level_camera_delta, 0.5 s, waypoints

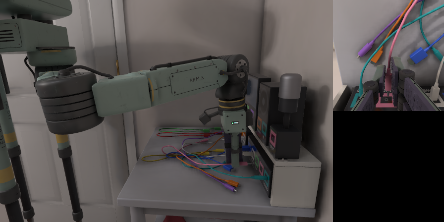R 175 286 527, 9 100 0, 13 -1 99, 8. Base. Camera 350, -1 26 97, 100 4 0

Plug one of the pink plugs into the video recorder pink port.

R510515495499500499492 B500500500
